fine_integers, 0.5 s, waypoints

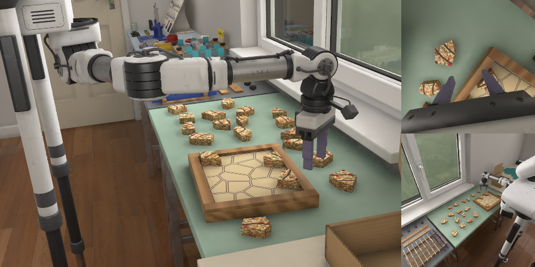R 751 -356 79, -1 1 -100, -75 -66 0, 62. Base. Camera 320 -1262 542, 17 92 -37, 98 -21 -7
75081,-35587,7890,-28603,12964,158,6246,0,0,0

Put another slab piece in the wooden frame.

82267,-36180,5570,-25490,18413,-38,6246,-1,4,0
